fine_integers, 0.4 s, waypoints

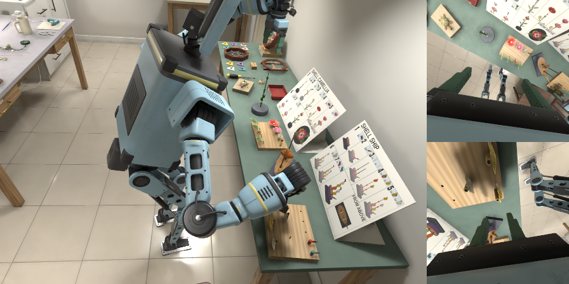R 310 -460 117, 15 39 -91, -94 34 -1, 38. L 504 81 442, 0 0 -100, 0 -100 0, 110. Base. Camera -170 -936 890, 30 69 -66, 94 -33 8
31021,-46028,11735,-15902,22603,3426,3839,50369,8096,44228,31381,20,31,11000,0,0,0

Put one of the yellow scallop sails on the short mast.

29669,-46970,8263,-15569,22808,3383,3839,50390,8104,44257,31387,19,34,11000,1,0,0
